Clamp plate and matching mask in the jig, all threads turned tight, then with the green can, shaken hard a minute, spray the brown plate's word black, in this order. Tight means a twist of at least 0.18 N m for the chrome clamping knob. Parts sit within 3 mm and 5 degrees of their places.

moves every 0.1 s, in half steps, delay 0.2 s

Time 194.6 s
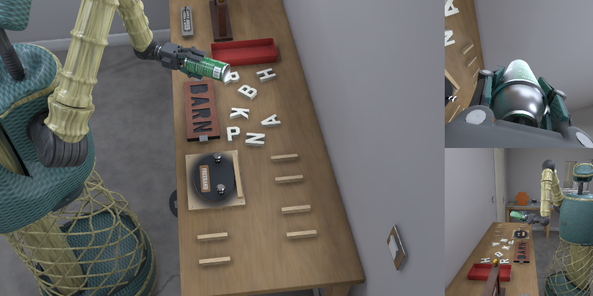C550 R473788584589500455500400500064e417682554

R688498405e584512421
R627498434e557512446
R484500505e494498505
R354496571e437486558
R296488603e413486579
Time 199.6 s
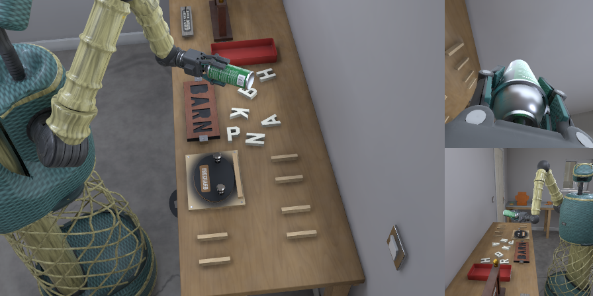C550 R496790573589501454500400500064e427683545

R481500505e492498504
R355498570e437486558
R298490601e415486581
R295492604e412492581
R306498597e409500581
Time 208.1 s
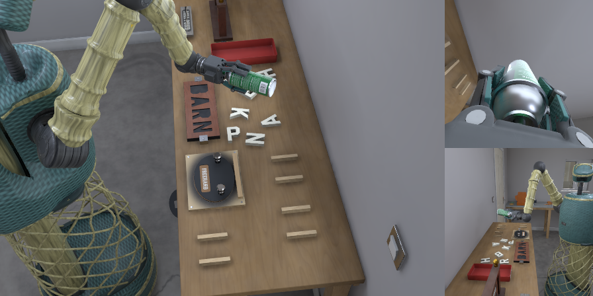C550 R511789565589500454500400500064e434685539

R303490598e417486577
R290490608e411490583
R301498604e412498581
R340502579e422504571
R475502506e486502515
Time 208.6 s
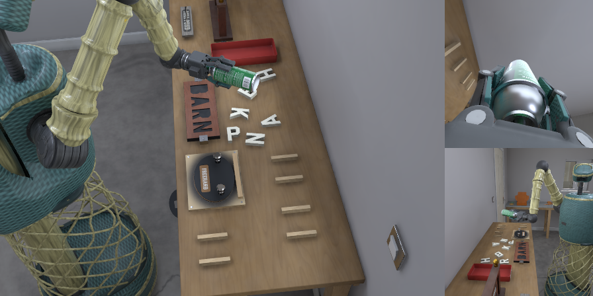C550 R477788582589500455500400500064e415682556

R613498443e554500456
R689502406e586502425
R700506399e587508421
R692500403e585512419
R661496417e571514431
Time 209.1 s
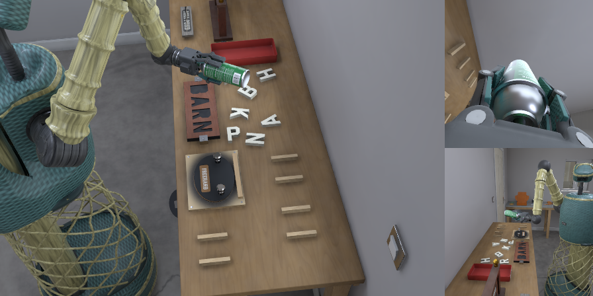C550 R492789575589500454500400500064e426683546

R529498482e514502485
R384498555e450488545
R304492596e417484577
R292492605e412492581
R302498602e411498583
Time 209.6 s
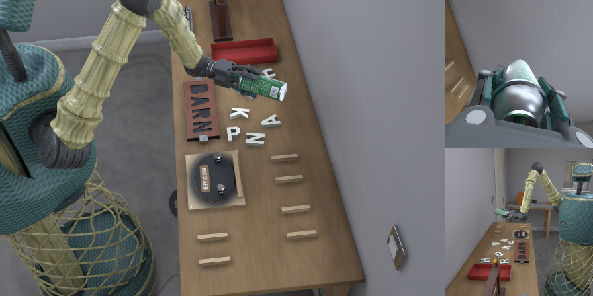C550 R501789570589501455501400499064e425682547

R339502577e422504571
R473500509e485502516
R611498445e553500455
R689502406e586502425
R701506398e587508421
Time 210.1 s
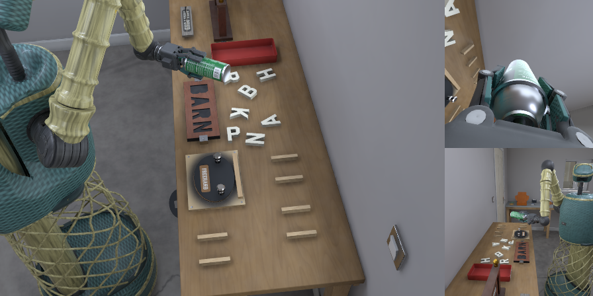C550 R470788586589500455500400500064e416682555

R692500403e584512421
R658496417e571514431
R528498481e514500485
R386500553e450488545
R306492597e418486576
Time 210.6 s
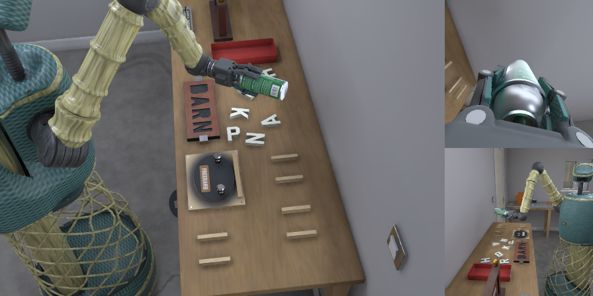C550 R517789562589500454500400500064e433684539

R291490606e412492581
R302496602e411498583
R339502577e421504573
R473502509e485504516
R611498445e554500456
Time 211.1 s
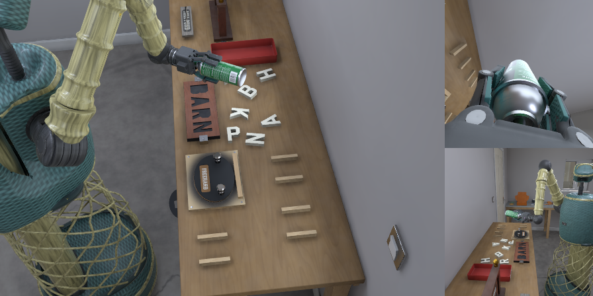C550 R468789587589500455500400500064e411682559

R689502406e586502425
R701506398e587508421
R692500403e584512421
R658496417e571512431
R528498481e514502485
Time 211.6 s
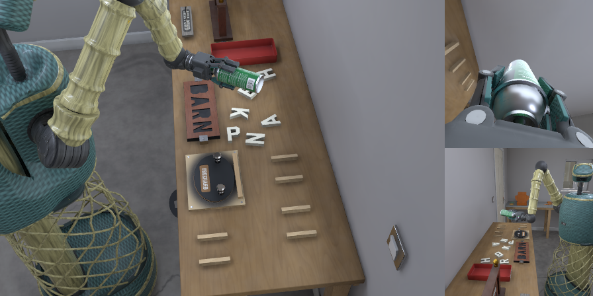C550 R503789570589500454500400500064e430684542

R386500553e450490545
R306492597e418486576
R291490606e413492582
R301496604e411498583
R339502577e421504573
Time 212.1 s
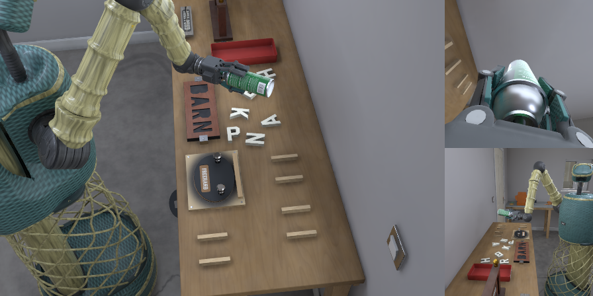C550 R489789576589500455500400500064e420682551

R473502509e485504516
R613498443e553500455
R690502405e586502425
R701506398e587508421
R690500405e584512421
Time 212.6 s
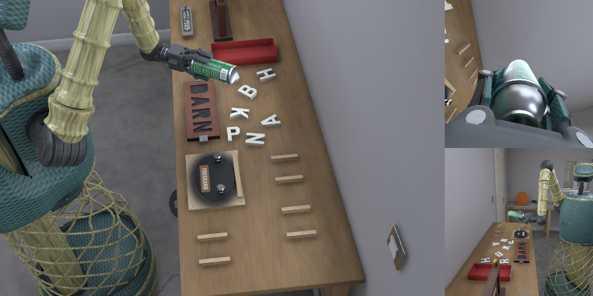C550 R481788581589500455500400500064e421682550

R659496419e571514431
R528498481e514502485
R386500553e450488545
R306492597e417486577
R291490606e413492582
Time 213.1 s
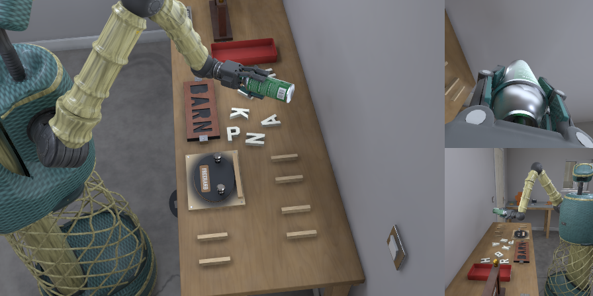C550 R511790565589501455501400499064e430683543

R301496604e412498581
R325502585e414504578
R390502547e444506550
R458498518
hold
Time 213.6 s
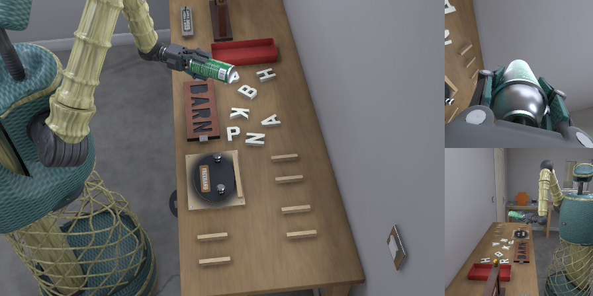C550 R461789590589501455501400500064e409682561

R504500498
hold
hold
R578498462e539498469
R664500419e579498434
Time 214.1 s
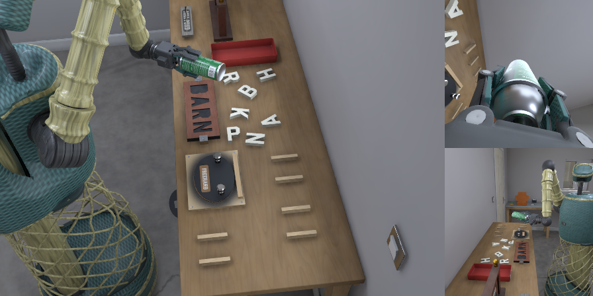C550 R459789591589500455500400500064e408683562

R701504398e592502420
R695504398e587508421
R688498405e582512420
R659496419e568514431
R532500482e514502485
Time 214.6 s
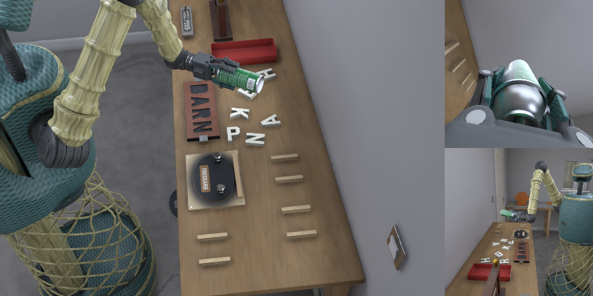C550 R502789570589500454500400500064e431684542

R387500554e453488544
R302490599e419486579
R290490608e412490581
R300496605e412498581
R339502577e422504571
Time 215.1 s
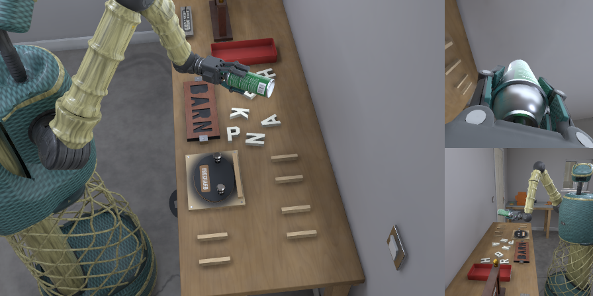C550 R489789576589500455500400500064e420682551

R474502505e485502516
R614500441e553500455
R689502406e586502425
R701506400e587508421
R690500405e584512421
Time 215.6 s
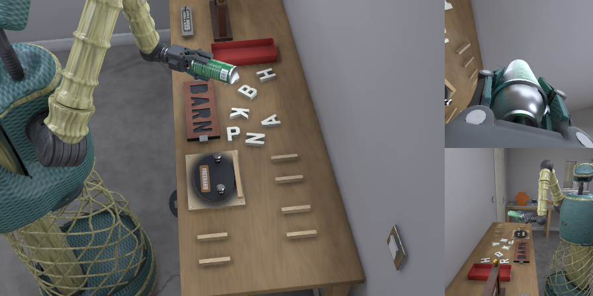C550 R481789581589500455500400500064e422682550

R658496417e570514430
R528498481e512500484
R386498553e450488545
R306492597e419486579
R291492606e413492582
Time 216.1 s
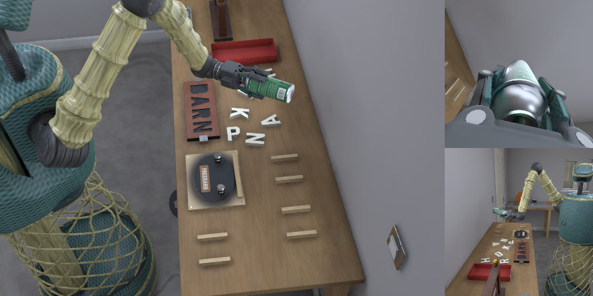C550 R511790564589501455501400499064e430683542

R302496602e411498583
R339500577e422504571
R473502509e485504516
R611500445e553500455
R689502406e586502425
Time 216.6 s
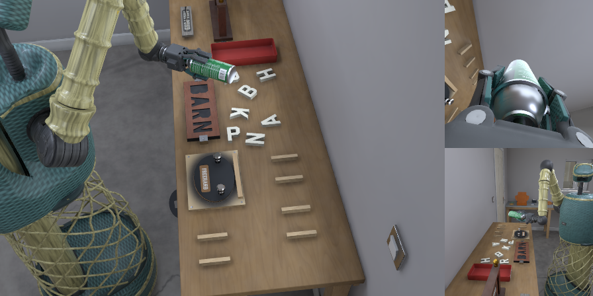C550 R464789589590500455500400500064e412682558

R701504398e588506419
R692500403e584512421
R659496419e570514433
R528498484e514502485
R386500553e450488545
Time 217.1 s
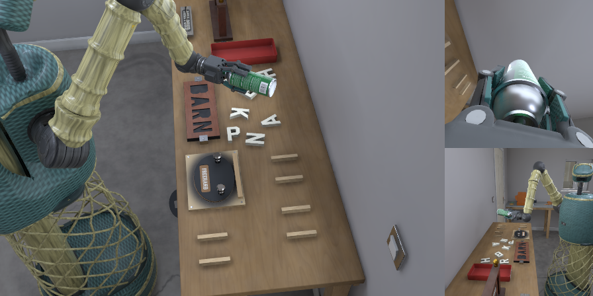C550 R512789565589500454500400500064e434685539

R304492596e417486577
R292490605e413492582
R302496602e411498583
R339502577e421504573
R473502509e485504516
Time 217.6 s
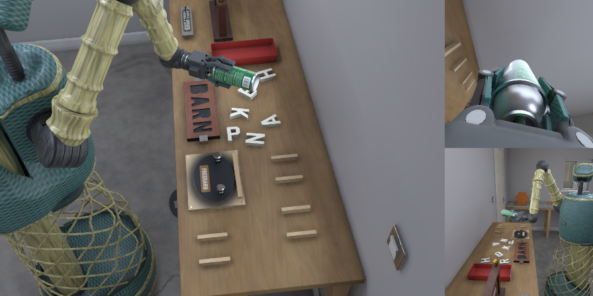C550 R478788582589500455500400500064e416682555

R613500443e554500456
R689504406e586502425
R700506399e587508421
R690498405e582512420
R659494419e570512430
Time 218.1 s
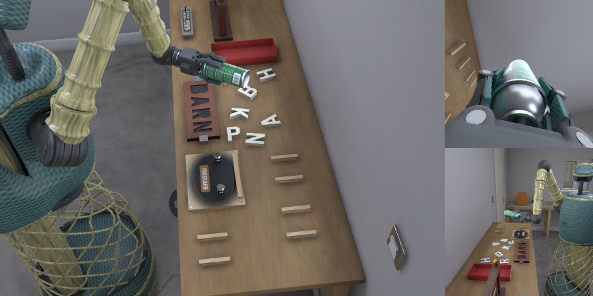C550 R492789575589500454500400500064e426683546

R528498481e514502485
R386500553e451488543
R306492597e417486577
R292492605e413492582
R301496604e412498584
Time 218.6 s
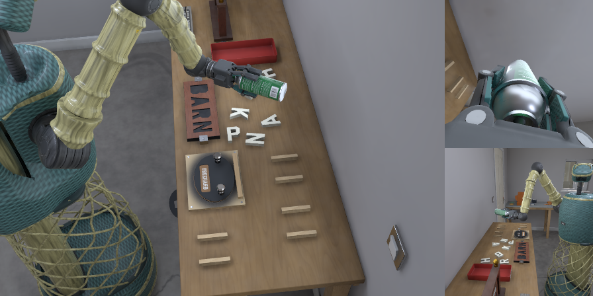C550 R501789570589501455501400499064e425683547

R338502579e421504573
R473502509e485504516
R613500443e553500455
R690502405e586500425
R701504398e588506419
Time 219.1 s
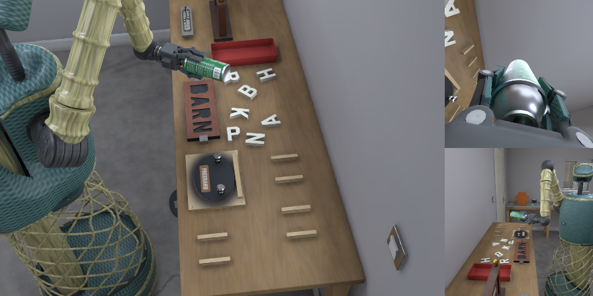C550 R470788586589500455500400500064e417682555

R692500403e584512418
R659496419e570514430
R528498484e511502486
R386498553e452488546
R304492596e420486577
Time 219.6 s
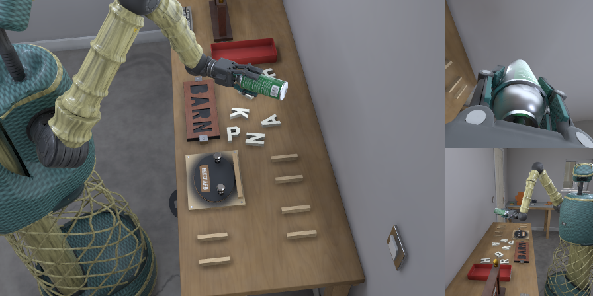C550 R517789562589500454500400500064e434684539

R292492605e413492582
R302498602e411500583
R325500585e414504578
R391500549e446504550
R457498520498500499500
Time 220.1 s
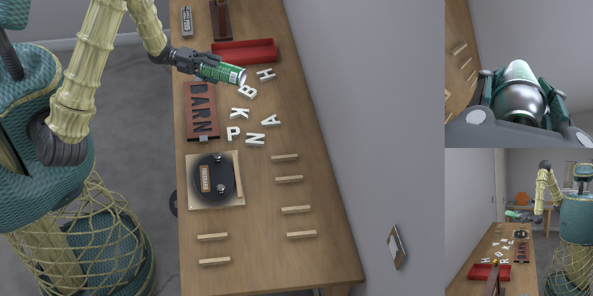C550 R468789587589500455500400500064e411682559

hold
R505502496
hold
hold
R577498463e537498468
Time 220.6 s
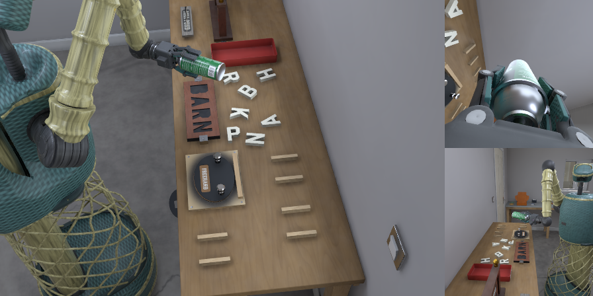C550 R459789591589500455500400500064e409683562

R662500421e577496433
R702502396e592500417
R698502398e587506418
R688498405e582512420
R658498420e568514431
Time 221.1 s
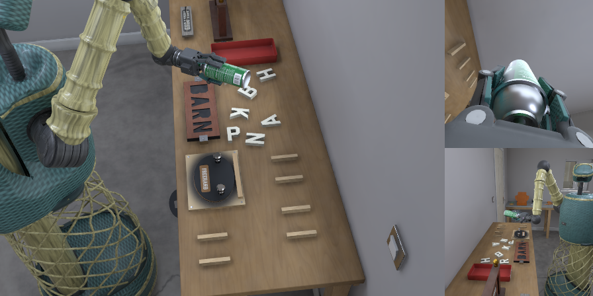C550 R492789574589500455500400500064e427683546

R529500482e512502484
R386498553e450488545
R304490599e419484579
R290490608e413490582
R300496605e412498581
